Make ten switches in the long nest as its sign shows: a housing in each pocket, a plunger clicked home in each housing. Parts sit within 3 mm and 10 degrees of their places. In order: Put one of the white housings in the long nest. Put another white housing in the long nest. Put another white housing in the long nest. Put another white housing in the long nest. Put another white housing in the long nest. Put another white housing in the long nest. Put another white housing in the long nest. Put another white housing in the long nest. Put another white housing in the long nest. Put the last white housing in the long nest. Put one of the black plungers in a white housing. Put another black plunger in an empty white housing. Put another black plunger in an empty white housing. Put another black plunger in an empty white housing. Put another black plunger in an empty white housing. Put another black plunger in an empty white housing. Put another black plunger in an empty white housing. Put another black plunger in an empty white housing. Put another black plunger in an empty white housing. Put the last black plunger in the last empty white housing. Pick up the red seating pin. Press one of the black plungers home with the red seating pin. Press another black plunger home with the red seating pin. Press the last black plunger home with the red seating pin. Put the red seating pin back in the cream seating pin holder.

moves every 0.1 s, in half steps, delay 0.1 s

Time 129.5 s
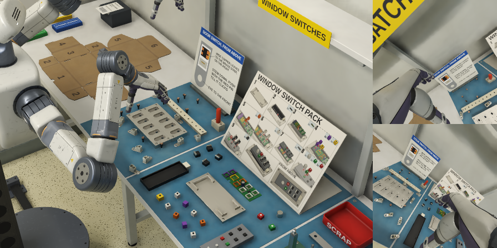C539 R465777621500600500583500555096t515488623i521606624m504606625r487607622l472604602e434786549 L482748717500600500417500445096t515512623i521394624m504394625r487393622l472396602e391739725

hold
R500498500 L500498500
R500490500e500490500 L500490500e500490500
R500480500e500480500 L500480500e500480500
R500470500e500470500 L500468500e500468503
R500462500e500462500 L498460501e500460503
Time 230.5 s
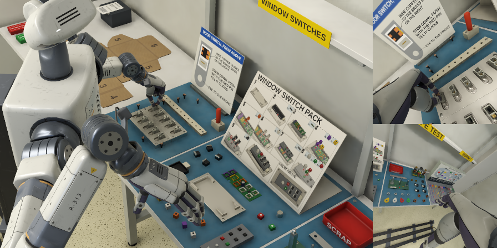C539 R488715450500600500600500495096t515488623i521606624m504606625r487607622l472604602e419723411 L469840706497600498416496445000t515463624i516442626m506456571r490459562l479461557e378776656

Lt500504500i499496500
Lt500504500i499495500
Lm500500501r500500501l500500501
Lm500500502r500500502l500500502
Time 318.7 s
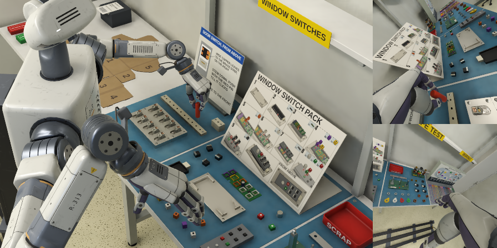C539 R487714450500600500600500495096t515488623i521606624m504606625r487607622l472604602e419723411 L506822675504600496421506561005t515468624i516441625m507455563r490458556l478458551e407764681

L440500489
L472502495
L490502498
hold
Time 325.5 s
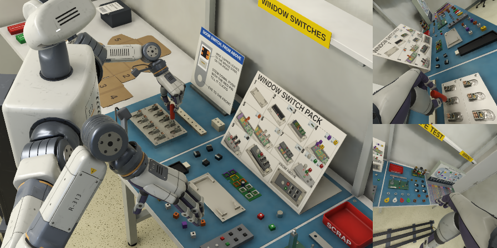C539 R487715450500600500600500495096t515488623i521606624m504606625r487607622l472604602e419724411 L486828680504600496422506562005t516468624i516441625m507455563r489457556l478458551e392766674

L500514500
L498514501
L498514501
hold
hold
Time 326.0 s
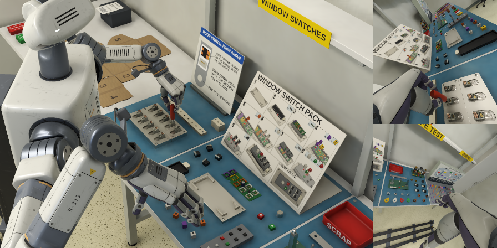C539 R487715449500600500600500495096t515488623i521606624m504606625r487607622l472604602e419724411 L486828680505600496422506562005t516468624i516441625m507455563r489457556l478458551e392766674

L500504500
L500494500
L503484500
L503474500
L500474503
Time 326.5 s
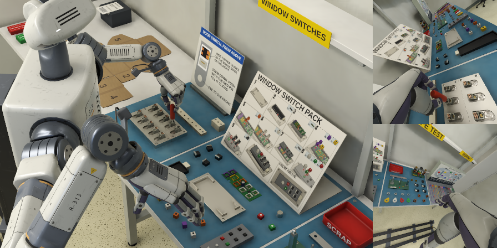C539 R487715450500600500600500495096t515488623i521606624m504606625r487607622l472604602e419724411 L486828680504600496422506562005t516468624i516441625m507455563r489457556l478458551e392766674

L494482508
L488490529
L481498548
L481504548
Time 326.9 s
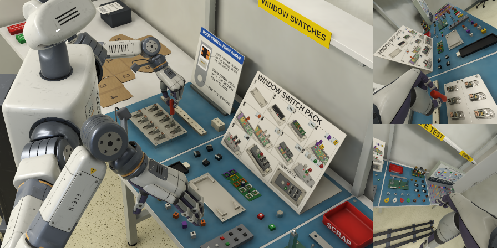C539 R487714449500600500600500495096t515488623i521606624m504606625r487607622l472604602e419723411 L485823682504600496422506562005t516468624i516441625m507455563r489457556l478458551e391765674

L488506535
L495508515e504494505
L498510504
L499510498
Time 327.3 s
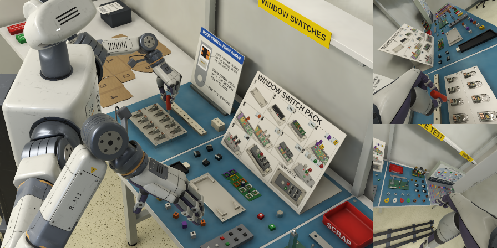C539 R487714450500600500600500495096t515488623i521606624m504606625r487607622l472604602e419723411 L482824689505600496422506562005t516468624i516441625m507455563r489457556l478458551e391764675

hold
L499502498
L496500498
hold
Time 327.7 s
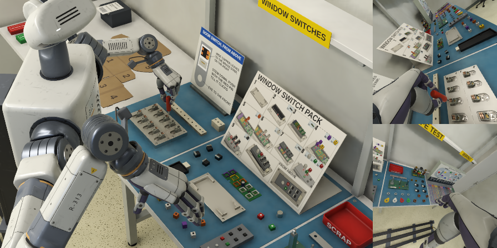C539 R488714450500600500600500495096t515488623i521606624m504606625r487607622l472604602e419724411 L482825689504600496422506562005t516468624i516441625m507455563r489457556l478458551e391764675

hold
L499500498
hold
hold
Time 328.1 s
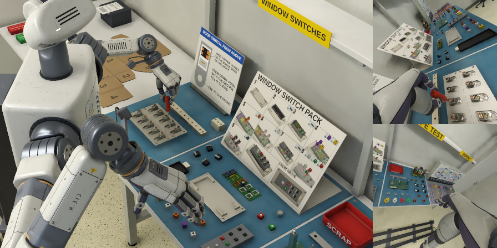C539 R488714450500600500600500495096t515488623i521606624m504606625r487607622l472604602e419724411 L481825689504600496422506562005t516468624i516441625m507455563r489457556l478458551e391764674

L499500498
hold
hold
L500494500
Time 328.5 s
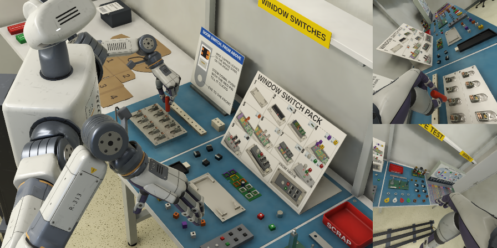C539 R488714450500600500600500495096t515488623i521606624m504606625r487607622l472604602e419724411 L481825689504600496422506562005t516468624i516441625m507455563r489457556l478458551e391764674

L500488500
L497486500
L496488498
L496492498
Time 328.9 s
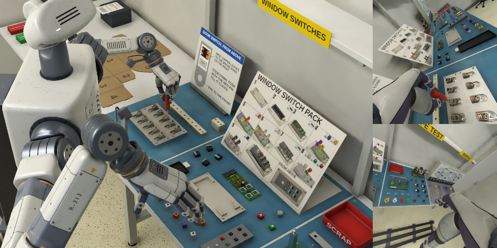C539 R488714450500600500600500495096t515488623i521606624m504606625r487607622l472604602e419724411 L481823689504600496422506562005t516468624i516441625m507455563r489457556l478458551e390764674

L499496498
hold
hold
L485500489
L471500482501500502500t502474490e472512477
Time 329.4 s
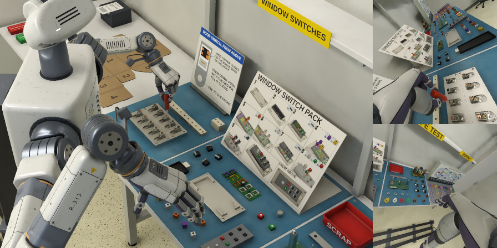C539 R488714450500600500600500495096t515488623i521606624m504606625r487607622l472604602e419724411 L481823688504600496422506562005t516468624i516441625m507455563r489457556l478458551e389763674

L470506481e474522473
L481514487e486526475
L492526494
L499532498
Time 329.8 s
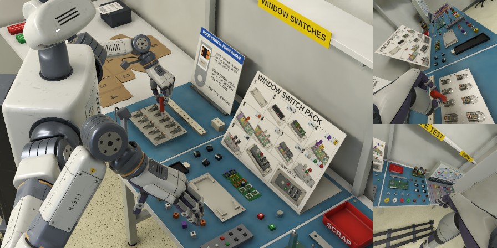C539 R487715450500600500600500495096t515488623i521606624m504606625r487607622l472604602e419724411 L476823685504600497422505562005t516468624i516441625m507455563r489457556l478458551e385767670

L501528502
L501514502
L503506503
L505502503
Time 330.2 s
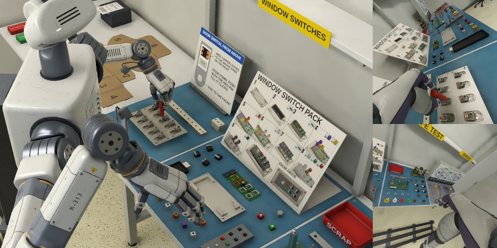C539 R488714450500600500600500495096t515488623i521606624m504606625r487607622l472604602e419724411 L476829685504600496422505562005t516468624i516441625m507455563r489457556l478458551e386769668

hold
L503498500
L497496500
L495490497
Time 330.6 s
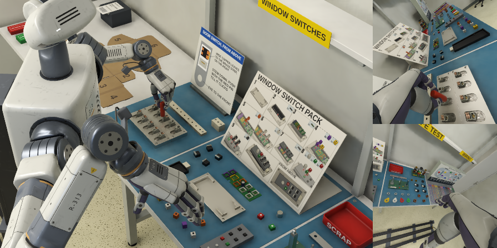C539 R488714450500600500600500495096t515488623i521606624m504606625r487607622l472604602e419724411 L476829686504600496422505562005t516468624i516441625m507455563r489457556l478458551e387769669

L493480495
L497470497
L505472503
L514478509
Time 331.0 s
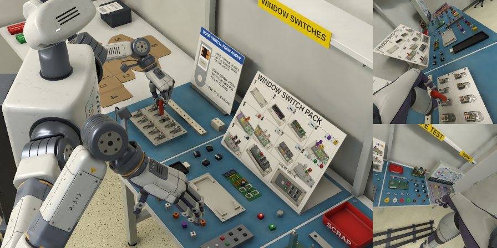C539 R487714450500600500600500495096t515488623i521606624m504606625r487607622l472604602e419724411 L475825685504600497422505562005t516468624i516441625m507455563r489457556l478458551e385768669

L520490514
L523496514
L516500510
L507500505
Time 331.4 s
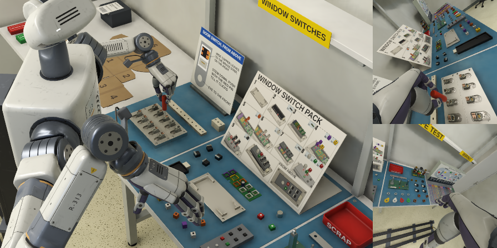C539 R488714450500600500600500495096t515488623i521606624m504606625r487607622l472604602e419724411 L478823687504600496422505562005t516468624i516441625m507455563r489457556l478458551e388767671

hold
hold
hold
L505500493
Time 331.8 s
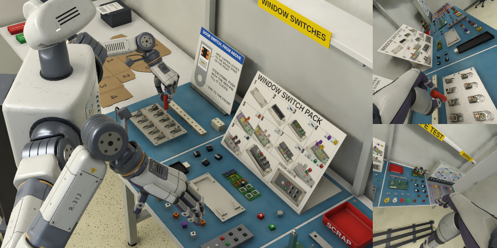C539 R488714450500600500600500495096t515488623i521606624m504606625r487607622l472604602e419724411 L480823688504600496422505562005t516468624i516441625m507455563r489457556l478458551e389767672

L509502486
L509506486
L508514491
L503524495
